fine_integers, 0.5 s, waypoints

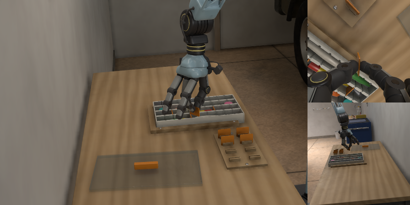R 587 -52 99, 9 3 -100, 95 30 10, 0, tips 0 -12 176, 30 105 171, 0 10 179, -30 106 170. Camera 1320 1208 723, -39 -84 -38, -89 45 -7
58676,-5156,9904,18266,24871,1237,0,0,-1161,17598,3034,10538,17102,0,960,17862,-3034,10594,17016

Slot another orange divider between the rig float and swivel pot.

59097,-18381,9118,24326,18640,876,41,0,-656,17414,3034,10507,17124,0,144,17551,-3034,10650,16981
